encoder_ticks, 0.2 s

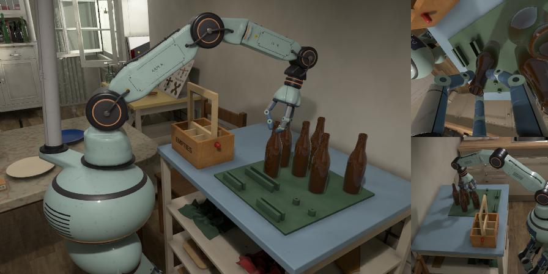R joints 44 43 62 -2 88 39, 368 -403 197, -32 15 -94, 9 -98 -18, 25, tips 0 -19 146, 19 11 146, -17 10 147. Torso joints 292. Base. Camera -635 -735 596, 78 49 -39, 53 -85 1
2553,2542,2759,2022,3054,2489,25,0,-19,146,19,11,146,-17,10,147,292,0,0,2048

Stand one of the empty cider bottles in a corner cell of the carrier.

2551,2537,2752,2022,3067,2490,10,0,-10,143,8,5,141,-6,4,141,292,0,0,2048
